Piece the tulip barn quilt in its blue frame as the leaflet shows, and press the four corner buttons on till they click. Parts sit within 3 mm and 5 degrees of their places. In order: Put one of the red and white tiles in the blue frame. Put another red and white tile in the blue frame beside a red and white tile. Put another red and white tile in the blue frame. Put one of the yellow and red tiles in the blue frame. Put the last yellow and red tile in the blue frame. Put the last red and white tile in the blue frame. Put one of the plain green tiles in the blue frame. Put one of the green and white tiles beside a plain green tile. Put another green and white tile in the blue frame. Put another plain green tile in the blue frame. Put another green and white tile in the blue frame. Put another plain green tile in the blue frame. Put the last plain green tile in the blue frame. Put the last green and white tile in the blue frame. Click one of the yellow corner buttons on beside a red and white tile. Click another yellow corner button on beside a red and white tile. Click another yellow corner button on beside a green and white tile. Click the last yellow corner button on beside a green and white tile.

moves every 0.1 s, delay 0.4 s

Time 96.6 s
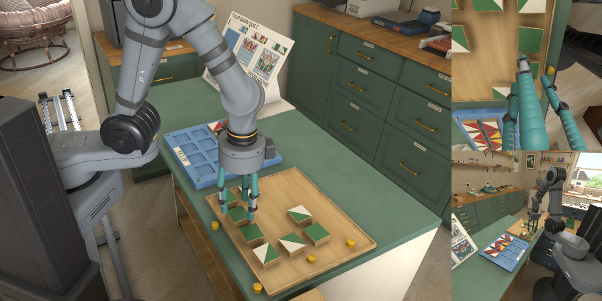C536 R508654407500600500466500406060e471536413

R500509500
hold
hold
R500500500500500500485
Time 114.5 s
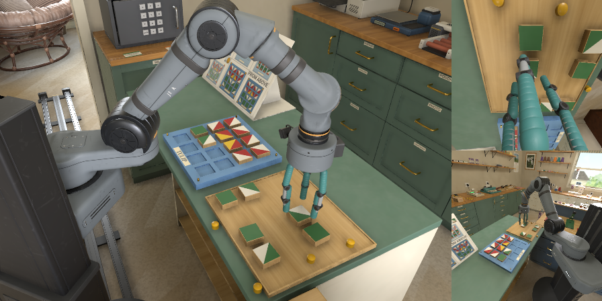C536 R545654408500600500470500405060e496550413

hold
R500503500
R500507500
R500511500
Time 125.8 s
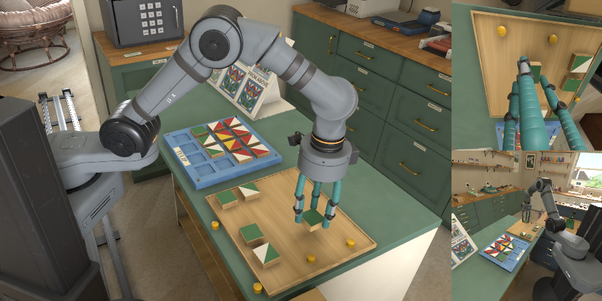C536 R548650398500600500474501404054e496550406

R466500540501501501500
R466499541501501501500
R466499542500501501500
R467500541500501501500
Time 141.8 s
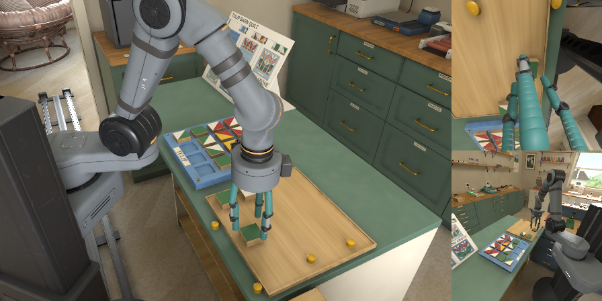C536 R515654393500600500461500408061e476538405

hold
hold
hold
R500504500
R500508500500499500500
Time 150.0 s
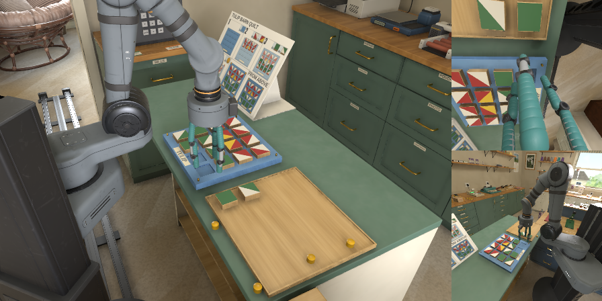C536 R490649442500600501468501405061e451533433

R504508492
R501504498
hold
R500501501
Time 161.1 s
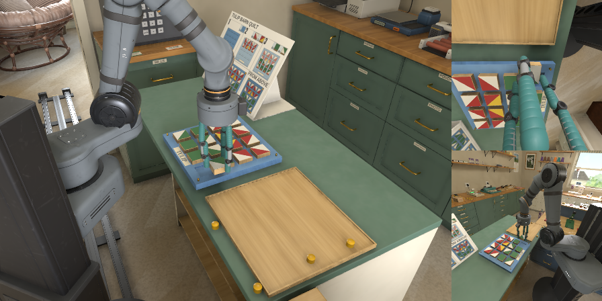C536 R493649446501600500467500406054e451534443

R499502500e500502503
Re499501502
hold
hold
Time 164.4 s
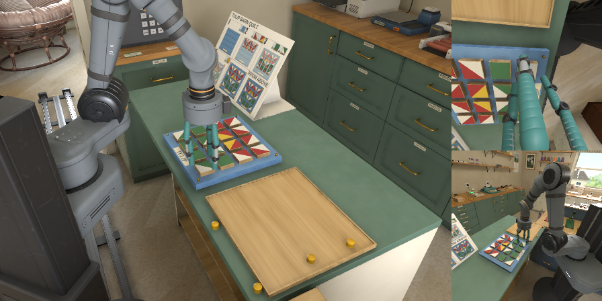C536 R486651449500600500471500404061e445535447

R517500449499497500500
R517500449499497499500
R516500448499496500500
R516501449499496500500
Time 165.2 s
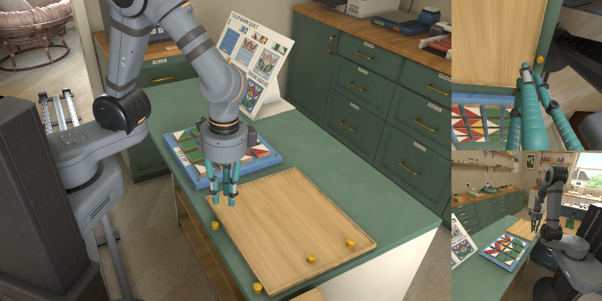C536 R499649407500600500481500402028e461536426

R517502450499496499500
R516505452499497499500
R514508457499497499500
R510512470
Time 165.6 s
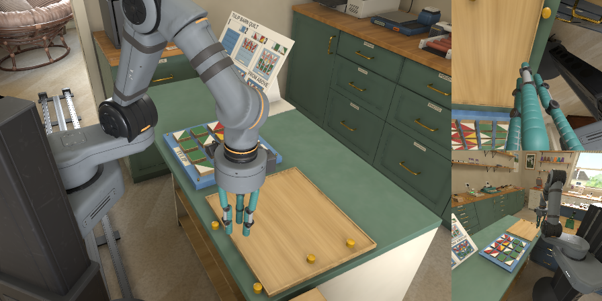C536 R507649384499600501486501401028e470539411

R506514482500499499500
R503510493
R501505498
R500502501
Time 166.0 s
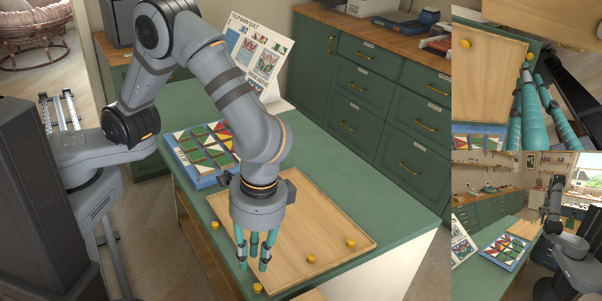C536 R514651363499600500491500400028e478544395

R500501501
hold
hold
hold
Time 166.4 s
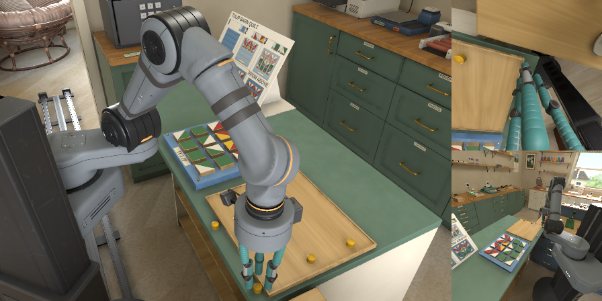C536 R515656358500600501492501400028e481548390

R495503499
R491507498
R493510498
R497511499
R500510500e503507499
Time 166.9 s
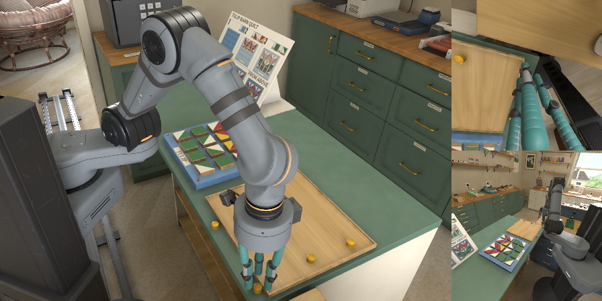C536 R515656358500600500492500400028e481548390

R500508500e502507501
R500505500e501504501
R500502500e501502500
R500501500e500500500
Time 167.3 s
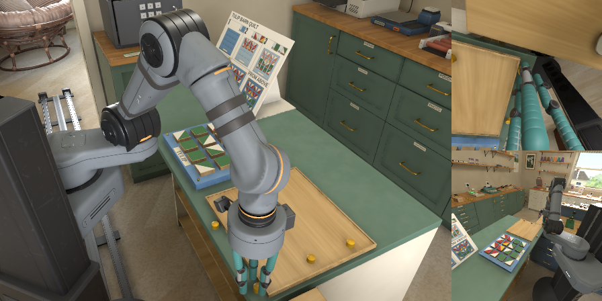C536 R513660358500600500492500400028e481549389

hold
R500500500500500500486
hold
hold
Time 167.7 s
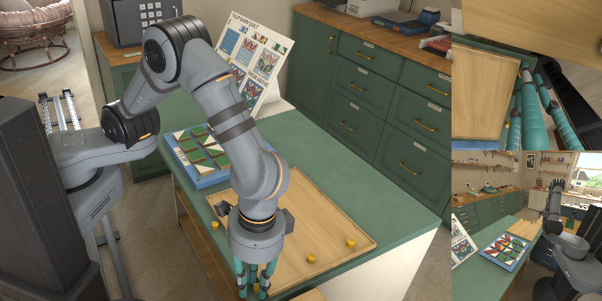C536 R513662358500600500492500400028e481551389

hold
hold
hold
R497500499
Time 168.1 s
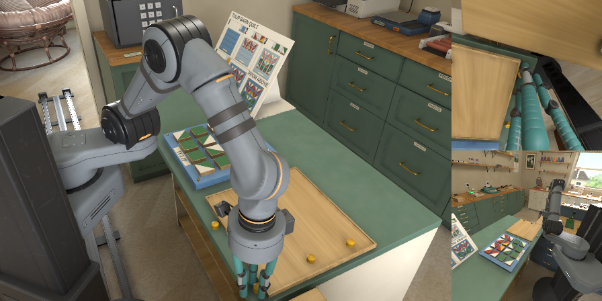C536 R513662358500600500492500400023e481551389

R493500496
R492500496
hold
R499500500499500501510
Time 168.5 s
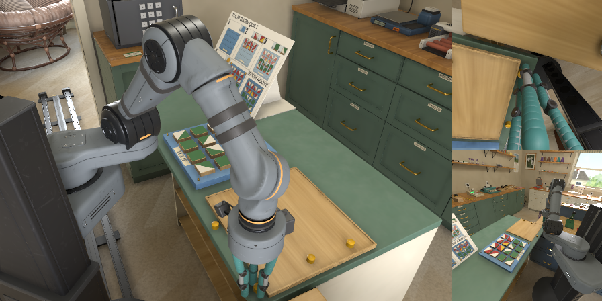C536 R513662358500600500492500400021e481551389

R500500500499500501506
R500500500500500500500
hold
R503500501
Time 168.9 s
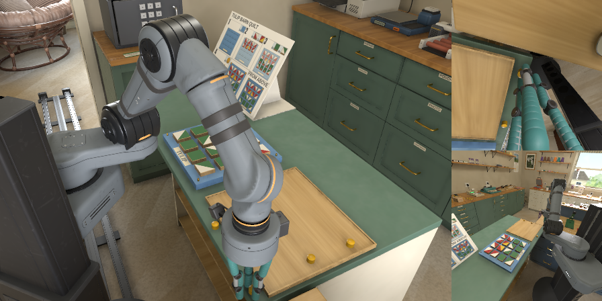C536 R510663357501600500492501400021e480550388

R507500504
R508500504
R505500502
hold
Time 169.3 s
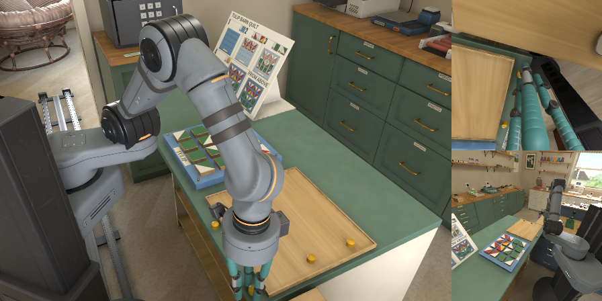C536 R510663356500600500492500400027e480550388

hold
R500500500500500500482
hold
hold
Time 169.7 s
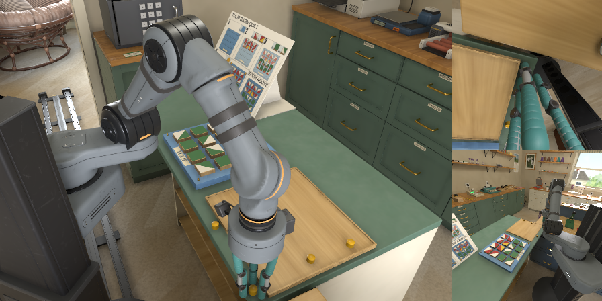C536 R513662358500600500492500400027e481551389

hold
hold
hold
R500499500
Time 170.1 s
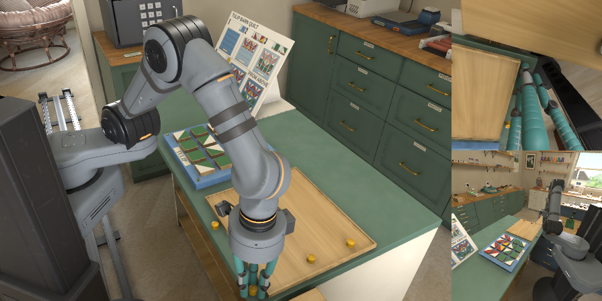C536 R513662358500600500492500400021e481551389

R500492500
R500483500
R500479500
R500480501
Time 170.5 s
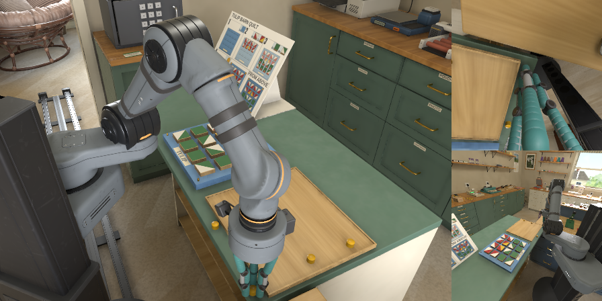C536 R513662358500600500492500400017e481551389

R500481506
R499483515
R499486529
R499489540500499500500
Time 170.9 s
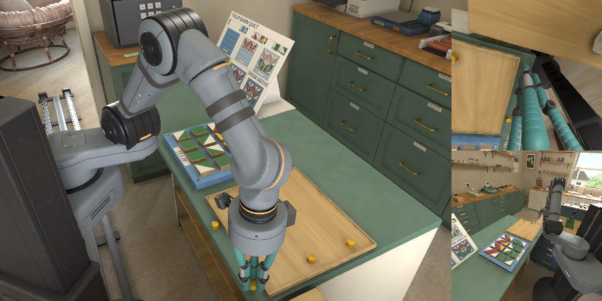C536 R513656358500600500492500400017e479548391

R499494548
R498497551
R498499553
R499500553501499500500
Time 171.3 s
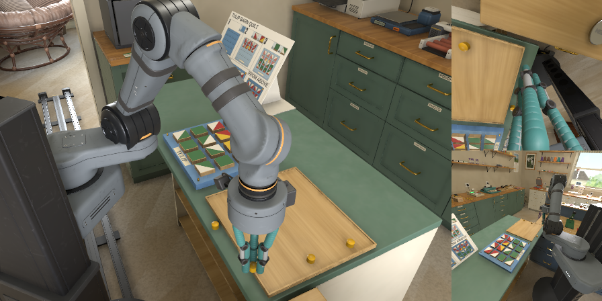C536 R513649364500600500492500400017e476544398

R499500553
R499500553
R499500553
R499500553501499501500
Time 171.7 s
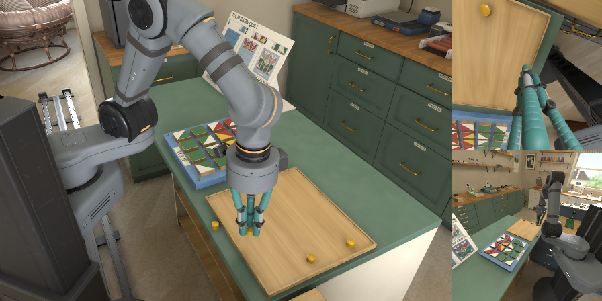C536 R512647386500600499493499400017e471540413

R498500553
R499500553
R499500553
R498500553500499500500
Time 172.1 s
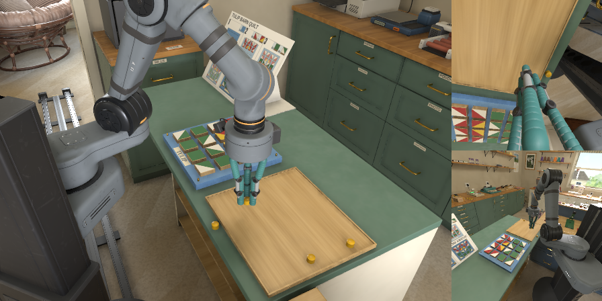C536 R512647410501600499493499400017e467538426

R498500553
R499500553501499499500
R499500553
R499500553
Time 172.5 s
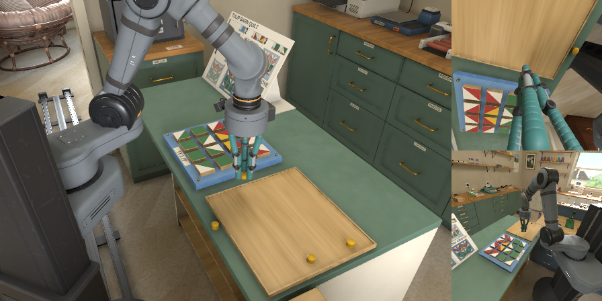C536 R511647433500600500494500400017e465539438

R498500553501499500500
R498500553
R498500553
R499500553501499500500
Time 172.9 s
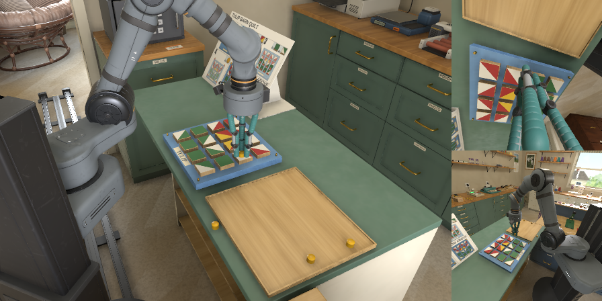C536 R511647456500600499495499400017e463540449

R499501552
R499501553
R498501553
R498501552501499499500
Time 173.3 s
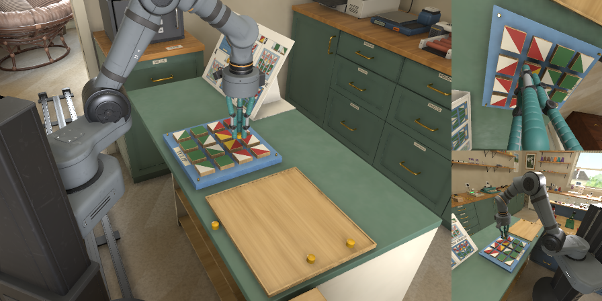C536 R510647477500600499496499400017e463544461

R499502549
R499503543
R500505531
R501506519
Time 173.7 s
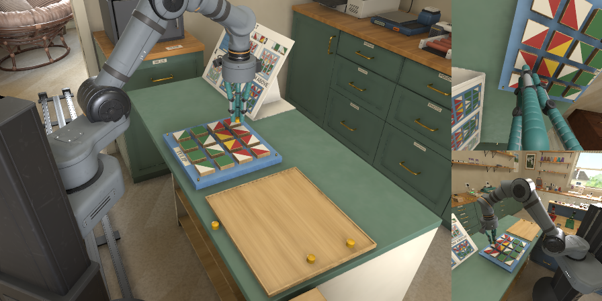C536 R509647503499600499497499400017e465550474

R501505508
R501503502501500500500
hold
R500501499
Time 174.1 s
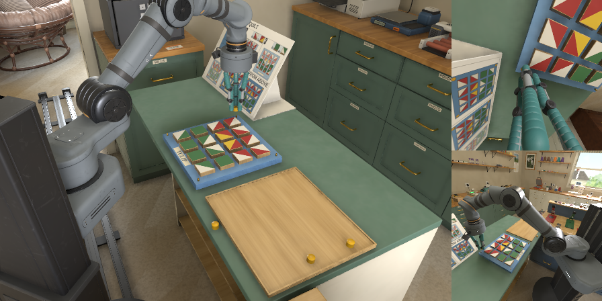C536 R509649522500600499498499400017e467559484

hold
hold
hold
R502506499
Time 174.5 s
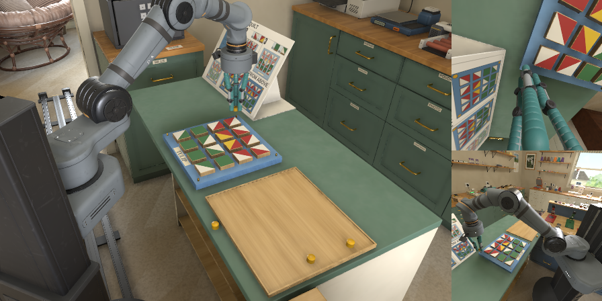C536 R509650524500600500498500400017e468560486

R503511498
R502511499
R501507500
R500505500
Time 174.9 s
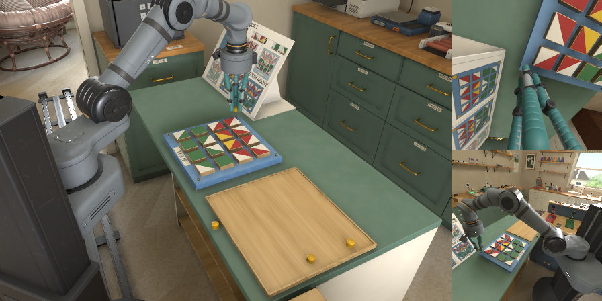C536 R509650524500600500498500400017e468560485

R500505500
R500504500
hold
hold
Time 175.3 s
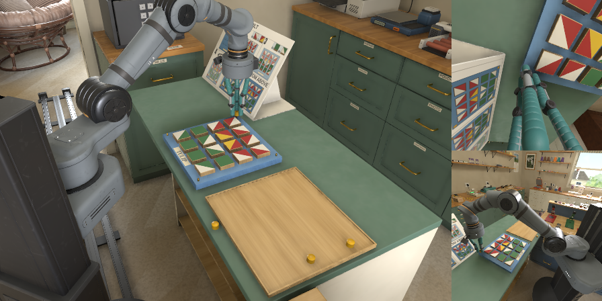C536 R510654524500600500498500400017e469562486

hold
R500503500
R500506500
R500507500
R500507500
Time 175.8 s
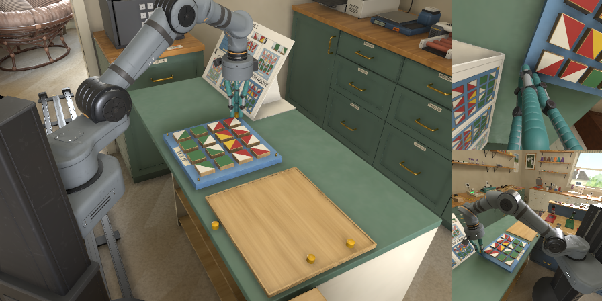C536 R510656524500600500498500400017e469562486

R500508500
hold
hold
hold
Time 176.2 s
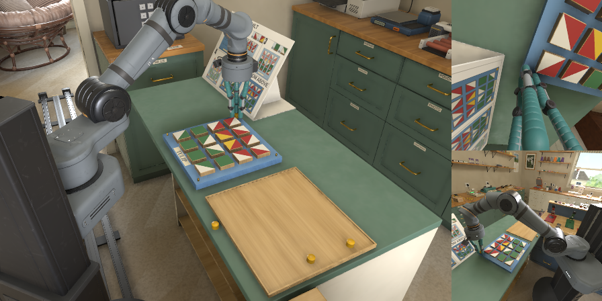C536 R510657524500600500498500400017e469563487

R501502500
R500499500
hold
R500498500
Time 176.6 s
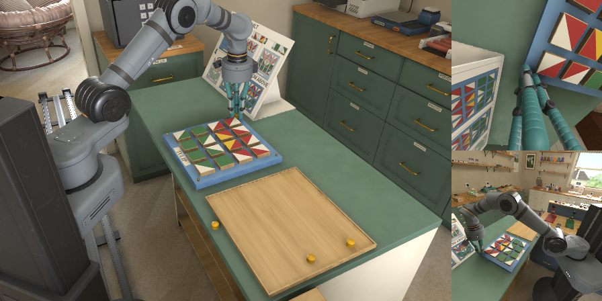C536 R510658524500600500498500400017e469563487

hold
hold
R501499500500500500510
R501498500500500500508
R500489499
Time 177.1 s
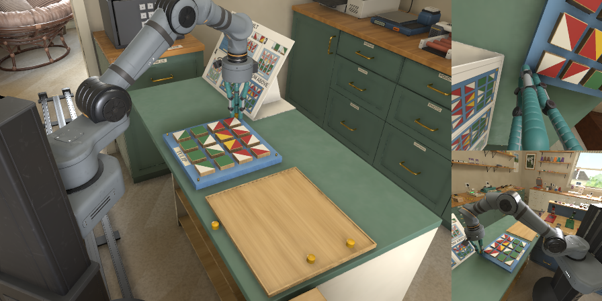C536 R510658524500600500498500400017e469563487

R500482499
R502483494500499500500
R506489486500498500500
R512494473500497500500
R517495462500497500500
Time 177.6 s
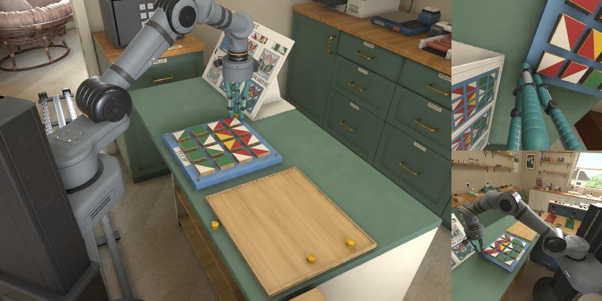C536 R510655524500600500498500400025e469562486

R521497454500496500500
R523499450500495501500
R523500449499495501500
R523499449499495500500
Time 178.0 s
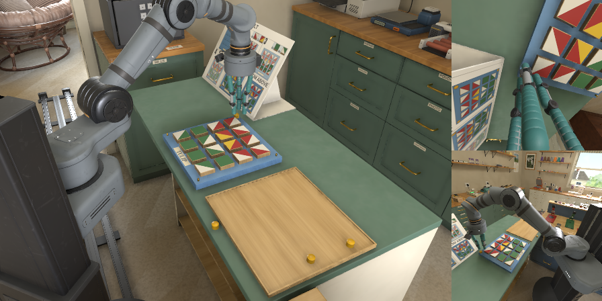C536 R512650517500600500501500400025e469558481

R522500449500495500500
R522500449500496500500
R523500449499496500500
R523500449499495500500
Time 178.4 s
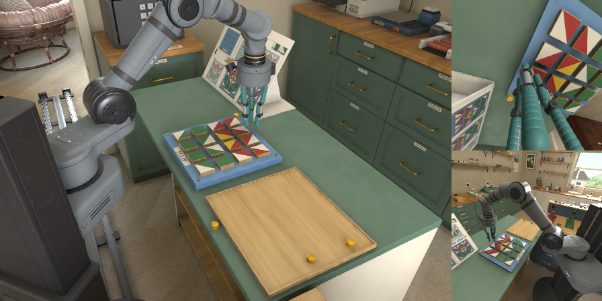C536 R522649496500600500508500400025e475553469

R523500449499495500500
R523500449500495500500
R523500450500495500500
R522500450500496500500
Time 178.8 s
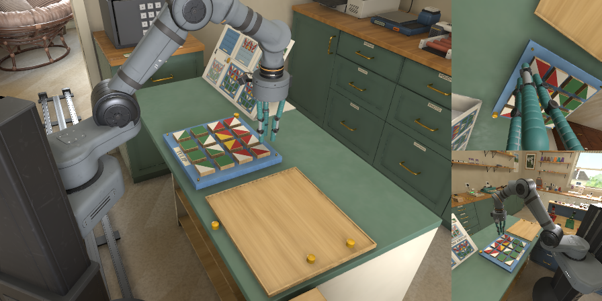C536 R532649473500600500515500401025e481551456

R522500450499496500500
R523500449499495499500
R523500449500495499500
R523500449500495500500
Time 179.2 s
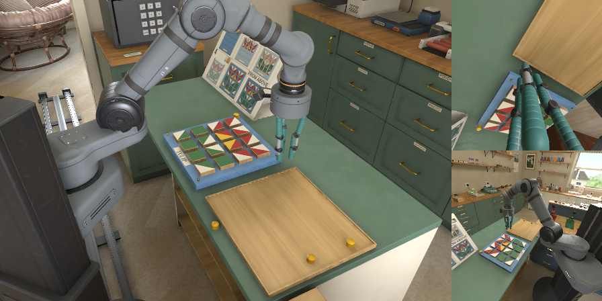C536 R542649451500600500523500403025e489552443

R522500450500495500500
R522501449500495499500
R523501449500495499500
R523502450500496500500
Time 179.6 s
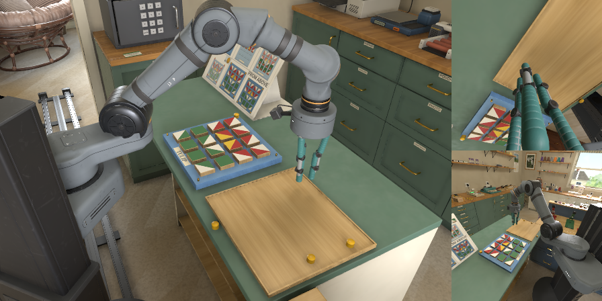C536 R552649428500600500530500404025e497555429

R521505453500496500500
R519508458500496499500
R514511470500497499500
R509512482
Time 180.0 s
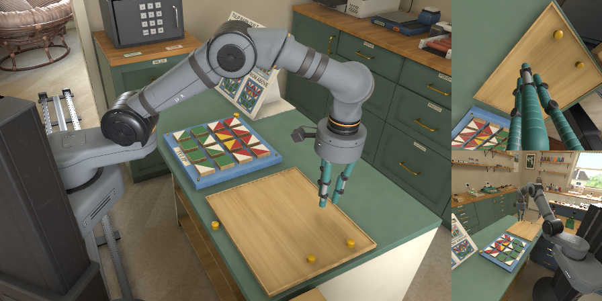C536 R561649406500600500537500407025e505562414

R505509493499499499500
R502505498
R500501501500500499500
R500500500
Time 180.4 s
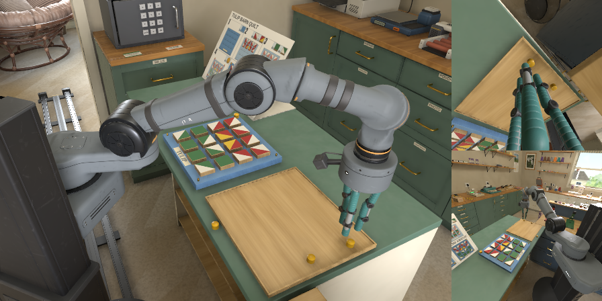C536 R569652388499600500542501409025e513573400

R500500499
hold
hold
hold
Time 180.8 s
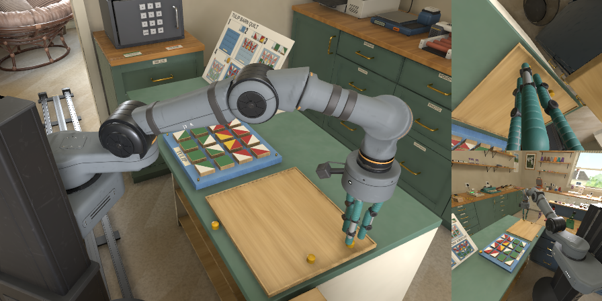C536 R570655386500600500543500410025e514575399

R501505499
R501510498
R501512498
R500511500
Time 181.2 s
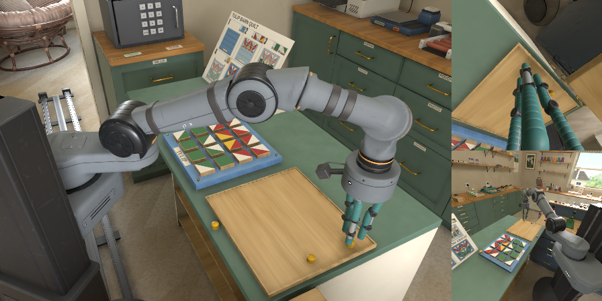C536 R570655386500600500543500410025e513575399

R500508501
hold
R500501500
hold
